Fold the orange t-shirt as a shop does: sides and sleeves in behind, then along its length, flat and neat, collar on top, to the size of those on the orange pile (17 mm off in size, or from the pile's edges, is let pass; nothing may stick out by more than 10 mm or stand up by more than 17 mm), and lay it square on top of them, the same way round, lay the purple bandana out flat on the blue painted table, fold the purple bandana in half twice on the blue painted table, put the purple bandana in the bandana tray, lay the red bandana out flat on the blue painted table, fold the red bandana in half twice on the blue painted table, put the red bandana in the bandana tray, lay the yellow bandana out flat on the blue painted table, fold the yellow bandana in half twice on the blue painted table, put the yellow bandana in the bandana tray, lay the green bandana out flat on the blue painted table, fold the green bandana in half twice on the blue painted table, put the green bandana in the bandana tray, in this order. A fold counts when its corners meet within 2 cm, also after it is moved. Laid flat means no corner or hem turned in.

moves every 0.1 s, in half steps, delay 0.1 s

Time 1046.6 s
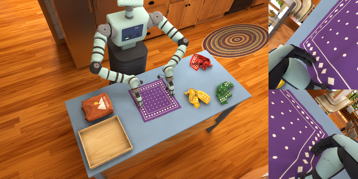C556 R510816428501600498541498409053t512506604i518571605m504572605e429748459 L573816455501600498458502591053t512495604i518430605m503428605e601756540

Lt501498500
Lt501497500
Rt501502501i500501500
Rt501503501 L500504502498500498500t501496500
R498502502496502499500 L500504502496500497500t501495501
R500502500t501497500i500505500m500505500 Lt501500501i500495500m500495500
Rt501495500i500506500m500506500 L502504500t501501501
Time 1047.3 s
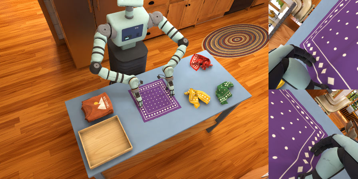C556 R510816428501600498541497409053t512506605i518572605m504572605e429748459 L573816455501600497458503591054t512495604i518429605m503428605e601756541

R501504496t501494500 L502504498m500496500
R501504496t501494500m500503500 L502504498t501501500
R502504498 L502504498
R502502498t501496500
R500504500 L500504500
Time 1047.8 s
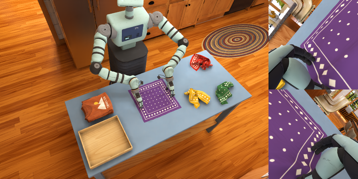C556 R510816427501600497540496408064t512501605i518577605m503578605e430748459 L574816455502600497458504591062t513498604i518424605m503424605e600756540

L500506500
R498504502500500500500t502499500 L500506500500500500500
R500506500502500502500 L500508502502500500500t502497501
R500506500t502500500 L502508502502498500500t502496501
R500506502500500500500
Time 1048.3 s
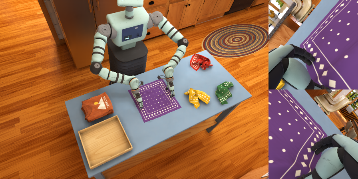C556 R510816427501600497540497408066t513499605i518577605m503578605e430748459 L574816454501600498458503591063t512499604i518424605m503424605e600756540

Rt502501500 L500506500498500500500
hold
Rt502502500 Lt501495500
Lt501497500i500501500m500501500
Rt502503500 Lt501494500i500504500m500502500
R500506502 Lt500491500i500506500m500504500
Lt500493500m500503500
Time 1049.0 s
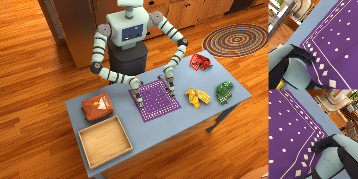C556 R510816427501600498540498408066t513499604i518577605m503578605e431748459 L574816454501600499458502591062t512499604i518425605m503424605e600756539

Rt502504501 L500508502m500503500
R500508500 Lm500503500
Rt501504501i500499500m500498500 L500506500m500502500
Lt501497500i500498500m500500501
Ri500498500m500499500 Lt501499500i500496500m500497500
R498506502t501508501i500496501m500498501 Li500495500
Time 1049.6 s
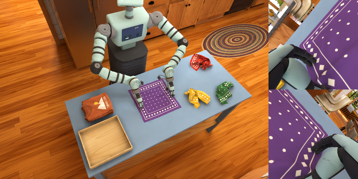C556 R510816427501600499540498408066t512499604i518577605m503578605e431748459 L574816454501600498458502591056t512497604i518429605m503428605e600756539

Rt501512501i500494501m500497501 Lt501499501m500496500
Rm500497500
R500508500t501515500i500493500m500495500 Lt501497501i500501500
Rt501518499i500492499m500494499 L500508502m500500501
Rt501520499i500491499m500494500 Lt501496500i500502500m500501500
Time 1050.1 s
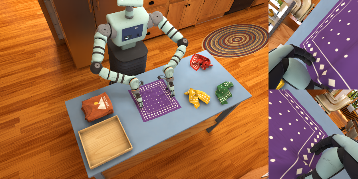C556 R510816427501600499540499408055t512504605i518570606m503575605e431748459 L574816454501600499458502591060t512497604i518425605m503425605e600756539

R500506498i500493499m500493500 Lt501489500i500507500m500504500
Rt501511499i500495499m500494500 L500506500t501481499i500511500m500507499
Rt501505500m500494500 Lt501479498i500512499m500507499
Rt501501500i500499500m500497500 Li500509499m500507499
Rt500495501i500505501m500501500 Lt501490499m500506500
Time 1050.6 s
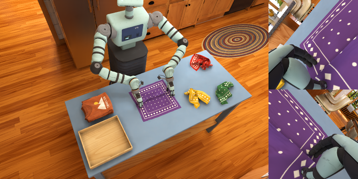C556 R510816427501600498540498408032t512519604i518560604m503566605e431748459 L574816454501600499458502591037t512484604i518437605m503431604e600756539

Rt500489501i500511501m500506500 Lt501497500m500506500
R498506502t500488500i500512500m500508500 Lt500501501
Rt500486500i500508500m500506500 L500506502t500502501
R498508502t501486500 Li500500501m500502501
Rt501487500 Lt500503501
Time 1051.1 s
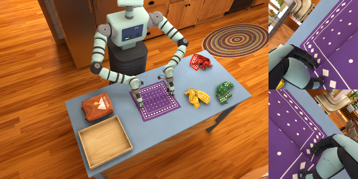C556 R510816427501600498540498408048t512511604i518572605m503572605e431748459 L574817454501600498458502591027t513479603i518440604m503438604e600756540

Rt501489500
Rt501491500
Lm500501500
Rt501503500i500498500m500499500 Lt500504501i500499500m500501500
Rt501512500i500494500m500497500 Lt500507501i500495500m500496500
Rt501520499i500490499m500495499 Lt500512501i500490500m500492500
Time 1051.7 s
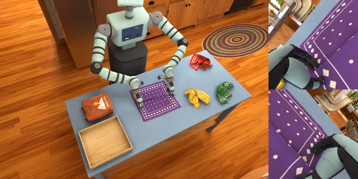C556 R510816427501600499540498408058t512502604i518573605m503573605e431748459 L574816454501600498458502591027t513479603i518441605m503439605e600756540

Rt501523498i500489499m500493499 Lt500513501i500490500m500491500
Rt501518499 Lt500515501i500492500m500492500
Rt500494501i500508501m500503501 Lt500514501
R500498500500500500500t500486501i500510501 L500498500t500514500m500499500
Rt500483501 Lt500513500
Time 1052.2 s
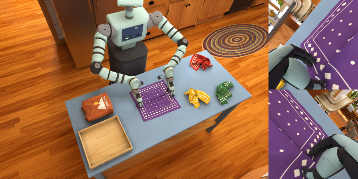C556 R510816427501600499540498408033t513519603i518562605m503567604e431748459 L574816454501600498458502591045t513487604i518430605m503429605e600756540

Rt500486500i500504500
Rt501490500i500501500
Rm500502500 Lt501502500
Rt501498500 Lt501502500
Rt500501500 Lt501492501i500505500m500502500
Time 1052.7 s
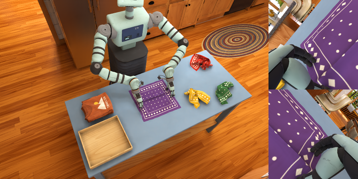C556 R510816427501600499540499408058t513501604i518571606m503571605e430748459 L574816454501600498458502591057t513499604i518429605m503429605e600756540

Rt500503500 Lt501484500i500509499m500505499
R500502502t500504500 L500500500t500485500i500508500m500504500
R500504500t500505500 L500502500t500493500i500500501m500499500
Rt500506500 L500504500t500504500i500492501m500495501
R500506500t500506500m500500501 L500506500t500507500i500491500m500494500
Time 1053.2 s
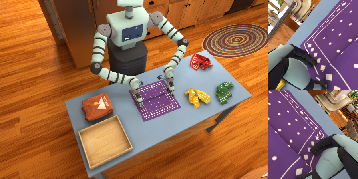C556 R510816427501600499540499408058t513501604i518571606m503572605e431748459 L574816454501600498458502591040t513487604i518436605m503433605e600756540

Rt500507500 Lt500508500
Rt501507500 Lt500508500
Lt500508500
Rt501506500 Lt500507500
Lt500507500
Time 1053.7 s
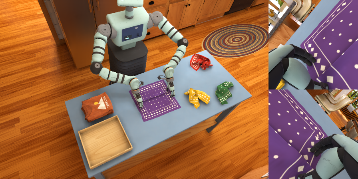C556 R510816427501600499540498408053t513506604i518571606m503571605e431748459 L574816454501600498458502591053t513492604i518427605m503427605e600756539

hold
Rt501505501m501501501
R498504502 Lt500503500
Lt500502500
R500506500t500503500 Lt500497500i500503500m500501500
Rt500502500i500501500m500501500 Lt501490500i500506500m500503500
Rt500503500i500499500m500501500 Lt501483500i500511500m500505500
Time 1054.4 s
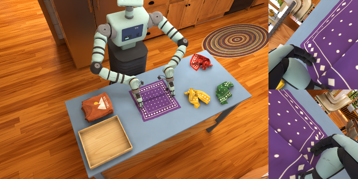C556 R510816427501600499540499408051t513508605i518571606m504571606e431748459 L574816454501600498458502591056t512496604i518429605m503427605e600756539

R500504502 Lt502478498i500512499m500507499
Ri500501500 Lt501481498m500507499
R500506500i500499500m500499500 Lt500504500i500494500m500499501
Rt500507500i500497500m500497500 Lt500512501m500497501
R500498500t501511499i500493499m500496499 L500498500500500500500t500516501i500491501
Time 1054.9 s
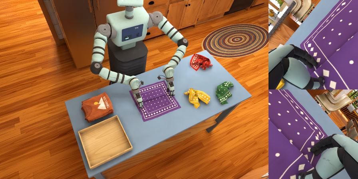C556 R510816427501600499540499408050t513508605i518571606m504572605e431748459 L574816454501600498458502591032t513480603i518437605m503433605e600756539

Rt501512499 Lt500515500m500498500
Rt501511498i500493499m500495499 Lt500511500
Rt500509499i500494500m500494500 Lt500508500
Rt500507499i500494500m500494500
Rt499488501i500507501m500503501 Lt500502500
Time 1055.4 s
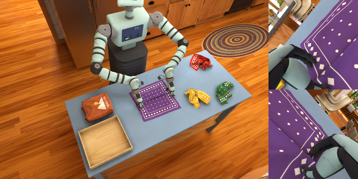C556 R510816427501600499540499408028t514522603i518561605m504565604e430748459 L574816454501600499458502591053t513497604i518431606m503431605e600756539

Rm500506501 Lt500499500
Rt499486501i500509500 Lt500498500
Rt500491500i500504500 Lt500497500
Rt500494500 Lt500496500
Rm500501500 Lt500495501
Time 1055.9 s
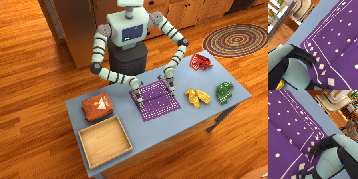C556 R510816427501600499540499408048t512509604i518569605m504569605e430748459 L574816454501600499458502591053t513496604i518431606m503430605e600756539

Rt500499500 Lt500494501
Rt500501500m499502500 Lt500494501
Rt500502500 L500498502t500494500
Lt501494500
hold
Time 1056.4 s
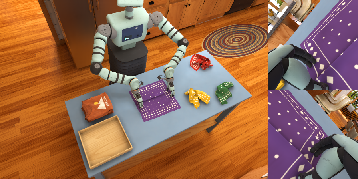C556 R510816427501600499540499408050t512508604i518570605m503571605e430748459 L574816454501600499458501591048t512492605i518431606m503430605e600755540

hold
R498498502498500498500 Lt500498499i500499499m500499500
R498496502494498497500t500498501i500503500m501503500 Li500499499
R500496502t500496501i500504500m501504500 L498500502t500500499i500499500
Rt500495500i500504500 L498500502t500501500
R500498500
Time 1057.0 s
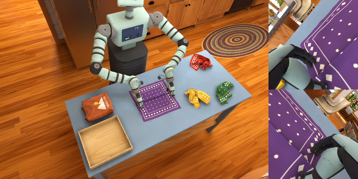C556 R511816427502600496541496409053t512507605i518572606m503573605e430748459 L574816454501600499458502591047t513489604i518430605m503430605e600756540

R500500498 Lt501502500
R502498498t501498500
Lt501503501
hold
Rt500501500 Lt500504501
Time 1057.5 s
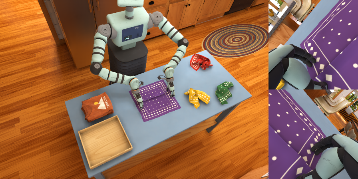C556 R511816426502600496541496409060t513502605i518574606m504575605e430748459 L574816454501600499458502591048t513490604i518430605m503430605e600756540

R500500502502502502500
R500500500504502501500
R500500500502500502500t501501500
Rt501502500
Lt500503500
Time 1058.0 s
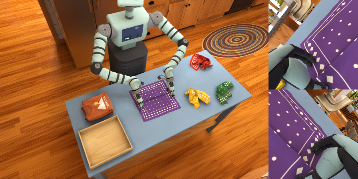C556 R511816426501600498540498409059t513502604i518574606m504575605e431748459 L574816454501600499458502591049t513492605i518430605m503430605e600756540

Rt500504500i500498500m500499500
Rt500508500i500495500m500497500
hold
R500500502m500497500 L500502502
R500502502i500498500m500497500 Lt501502499
Rt501496500i500505500m500502500
R500498500500500500500t501495500 L500498500500500500500t500501499
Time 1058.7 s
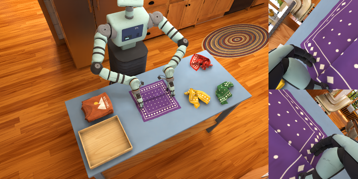C556 R511816426501600498540498409050t512508604i518569606m504571605e431748459 L574816454501600499458501591051t513493605i518430605m503430605e600756540

Rt501494500 Lt500501500
Rt501495500m500502500
Lt500499501
Rm500502500
Rt500499500 Lt500498500
hold
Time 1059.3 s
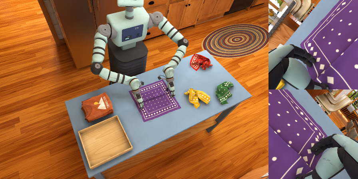C556 R511816426501600499540498409060t513502604i518574606m504575605e431748459 L574816454501600499458501591051t513493605i518430605m503430605e600756539

Ri500501500m500501500 Li500499500m500499500
R500500502 L498500502
R498506502m500499500 L498502502t499498500i500501500m500501500
R498508502t500506500i500496500m500495500 L500504502t500494500i500505500m500505500
hold
Rt500506500m500495500 L500502500i500505500m500505500
R500506500t500506500i500496500m500495500 Lt500495500i500505500m500505500
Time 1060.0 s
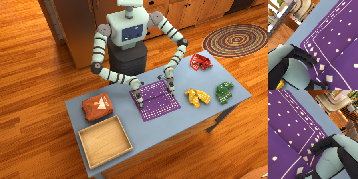C556 R511816426500600499541499409056t513503604i518572606m504572605e431748459 L574816454500600499458501591044t513490604i518433605m503433605e600756539

Rt500507500i500496500m500495500 Lt500495500i500505500m500505500
Rm500495500 L500504500i500505500m500505500
R498504500t500507501i500495500m500495501 Lt500495500i500506500m500505500
Rm500495501 L500502502i500505500m500505500
Rt500506500i500495500m500495500 Lt500495500i500506500m500505500
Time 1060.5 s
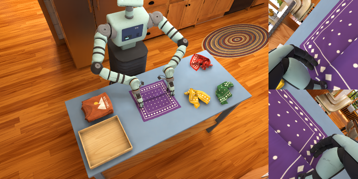C556 R511816426500600499541499409047t512507604i518567606m504566605e431748459 L574816454500600499458501591035t512487604i518440606m503440605e600756539

Rt500505500i500495500m500495500 Lt500495500i500506500m500505500
Ri500494500m500494500 Lt500495500i500506500m500505500
Rt501505500i500494500 Lt500495500i500506500m500505500
R498504500i500494500m500495500 L500504502t500495500i500506500m500505500
Rt501506500i500494500m500495500 Lt500495500i500506500m500505500
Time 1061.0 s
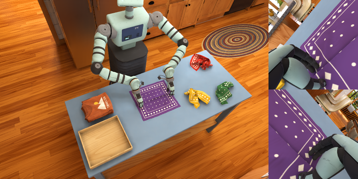C556 R511816426500600499541499409038t512509604i518560606m504559605e431748459 L574816454500600499458501591023t512483604i518448606m503447605e600756539

Rt500506500i500494500m500495500 Lt500494500i500507499m500505500
Rt500506500i500494500m500495500 Lt500494500i500507499m500505500
Rt500506500i500493500m500495500 Lt500494500i500507499m500505500
Rt500506500i500493500m500495500 L500504500t500493500m500505500
Rt500506500i500493500m500495500 Li500505499m500505500
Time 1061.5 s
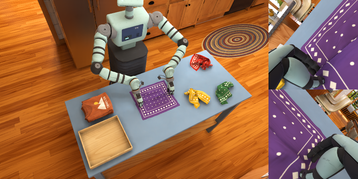C556 R511816426501600498541498409026t512514605i518552606m504552605e431748459 L574816454500600499458501591010t512478605i518457605m503455605e600756539

Rt500506500i500492499m500495500 Lt501493500i500504499m500505500
Rt500507500i500497499m500494500 Lt501493499m500505500
Rt500507500m500494500 L500502502t501492499m500504500
Rt500503500m500494500 Lt501494499i499500500m500501499
Rm500494499 Lt501490498i499503499m500502499
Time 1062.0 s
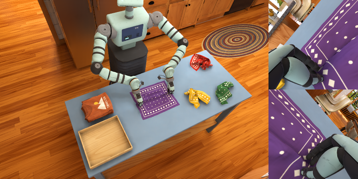C556 R511816426501600499540498409014t512519605i518548606m504544606e431748459 L574816454500600499458501591001t512473605i518459605m503460606e600756539

Rt501505499i500498499m500499499 Lt501486496i499506498m501504498
Rt501510499i500495499m500499499
Rt501514497i499493498m500499499 Li500507497
Rm500498499
Rt501510498i499495499m500497499 L500504500
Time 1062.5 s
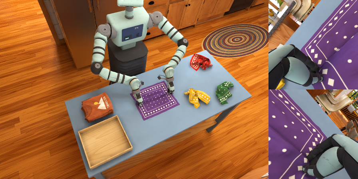C556 R511816426500600499541499409003t513526604i517543604m504541605e431748459 L574816454501600499458501591000t512472605i518459605m504460606e600756539

Rt501508498i500496499
L500502500
Rt501508498i500495498m500497499
hold
Rm500497499
Rt501509498m500497499
hold
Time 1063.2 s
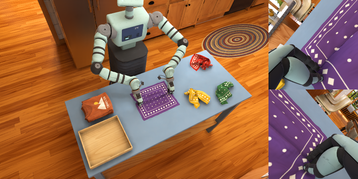C556 R511816426501600498541498409001t513527604i518542605m503539605e431748459 L574816454501600499458501591000t512472605i519459605m504460606e600756539

hold
Rm501496498
Ri499494498
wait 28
Rt501512496i500493497m500496498 Lt502484495i498508497m500506497
Rt502518493i500489495m500493497 Lt502477492i498512495m500508496
Rt502521492i499487494m500493496 Lt503475490i498514493m500509495
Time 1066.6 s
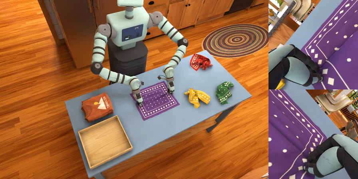C556 R511816426501600498541498409000t513527604i517542605m504539605e431748459 L574816454501600499458501591000t512472605i518459605m504460606e600756539

R498502502 Li499514493
R498500502t502521492m501493496 L500498502t504474489i500514493
R500496500 L500494502
R500488500t502522492m501492496 L500486502
R498480502500500500500i497487494 L498478502500500500500
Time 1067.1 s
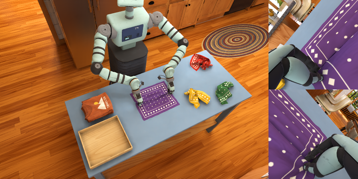C556 R511816426500600499540499409000t513528604i519540605m502538605e431748459 L574816454501600499458501591000t513472605i518460605m507460606e600755540

R499474504 L498474502
R499474504502500500500t502522491 L498474502
R498476502i499486494 L500476502502500502500
R500478502 L500480502
R500482502 L500484502
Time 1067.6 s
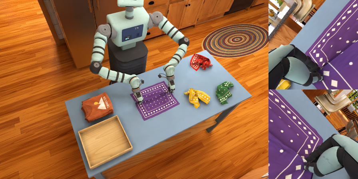C556 R511811426500600500540499409000t512529604i517540605m503538605e430745458 L574810454500600500458500591000t513472605i518460605m507459606e601753539

R500488502t503524491 L500486502
R498492502
R498496502 L498496502
Ri499486493
hold
